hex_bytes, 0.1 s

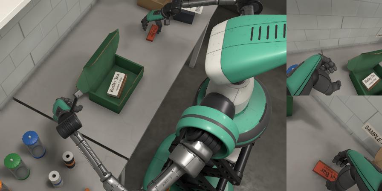R 128 1289 1190, 1 100 -1, -95 1 30, 55, tips 15 13 125, 21 83 125, 4 84 125, -12 83 122, -27 83 111. L -191 1077 599, 36 76 53, 88 -10 -46, 30, tips 15 -24 124, 21 -69 125, 4 -69 125, -12 -70 122, -28 -72 109. Base. Camera 1321, 5 85 52, 100 -6 0

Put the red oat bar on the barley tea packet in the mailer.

8068078508008008006F88007B980080080080080080080080080080080B7FA80C800800800800800800AF1800800800800800800800800800800800800800800800800800800
